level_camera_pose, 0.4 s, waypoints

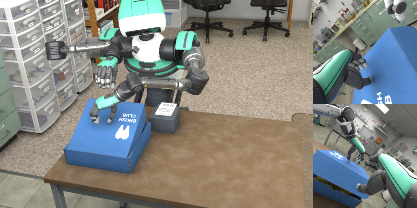R -240 704 1431, -8 88 -47, -24 -48 -84, 50, tips 15 14 125, 21 79 125, 4 80 125, -13 79 121, -28 81 110. L -255 772 1265, -21 98 0, 98 21 -3, 30, tips 16 -24 124, 21 -69 125, 4 -69 125, -12 -70 121, -28 -72 109. Base. Camera 926, -3 49 87, 100 5 0
R440676608492588453476452416050t500500500i500500500m500500500r500500500l500500500 L436693566479598500598521497030t500500500i500500500m500500500r500500500l500500500 B500500500

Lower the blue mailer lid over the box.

R452686611491588454480453414051 L436693566479598500598521497032t500501501i500499500
